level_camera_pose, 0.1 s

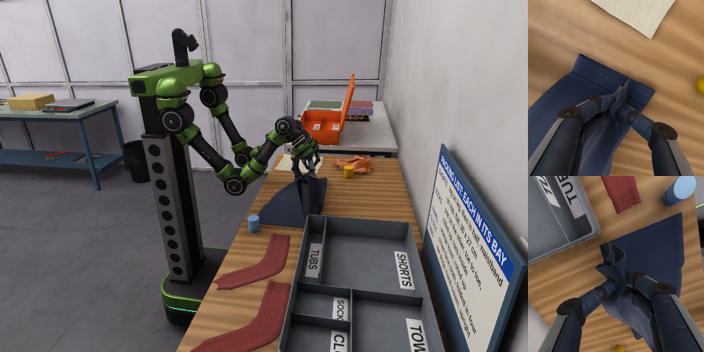R 141 627 1309, 5 100 -2, -87 5 49, 1, tips 0 -7 146, 12 11 147, -12 10 147. L 220 751 1689, 5 100 0, 99 -5 13, 1, tips 0 9 146, 12 -9 147, -12 -8 147. Base. Camera 849, -2 42 91, 100 5 0
R535657577505600498413505549001t500500500i500500500m500500500 L555688672505600500599495513001t500500500i500500500m500500500 B500500500

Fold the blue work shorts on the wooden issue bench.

R535657577505600498413505549000t500526485i500479490m500478489 L555688672505600500599495513000t500474485i500520490m500522489
